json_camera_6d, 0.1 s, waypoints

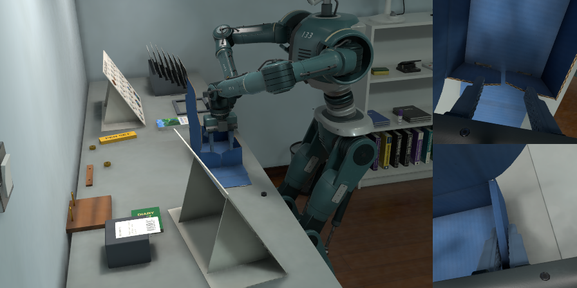R -40 -44 1952, -54 82 21, -20 -37 91, 11. L 18 12 1734, 5 92 40, 98 -12 16, 57. Base. Camera 786, -4 -92 -40
{"right": {"position": [-0.040, -0.044, 1.952], "rotation": [-0.820, -0.441, -0.366, -0.205, -0.370, 0.906], "gripper": 0.011}, "left": {"position": [0.018, 0.012, 1.734], "rotation": [-0.197, -0.384, 0.902, 0.979, -0.121, 0.162], "gripper": 0.057}, "base": [0.000, 0.000, 0.000]}

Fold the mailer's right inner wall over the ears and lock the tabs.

{"right": {"position": [-0.043, -0.035, 1.957], "rotation": [-0.828, -0.426, -0.365, -0.209, -0.370, 0.905], "gripper": 0.018}, "left": {"position": [0.018, 0.023, 1.738], "rotation": [-0.196, -0.380, 0.904, 0.979, -0.124, 0.160], "gripper": 0.056}, "base": [0.000, 0.000, 0.000]}
